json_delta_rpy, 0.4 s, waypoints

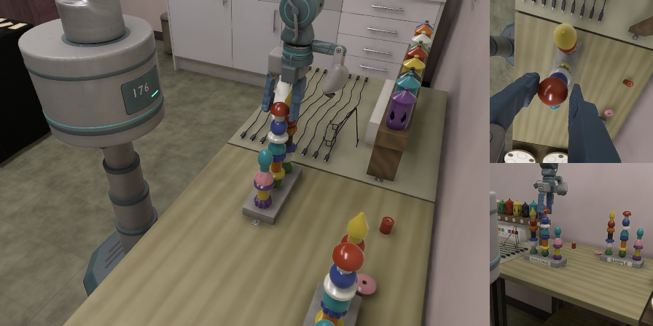R 579 41 272, 0 0 -100, 100 -2 0, 53. Base. Camera 829 -688 731, -36 69 -62, 89 46 0

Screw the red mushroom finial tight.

{"arm": {"position": {"x": -10.5, "y": 20.2, "z": 0.6}, "rotation": {"roll": 0.0, "pitch": -0.2, "yaw": 50.8}}, "base": {"forward": 0.0, "left": 0.1, "turn_left": 0.0}}
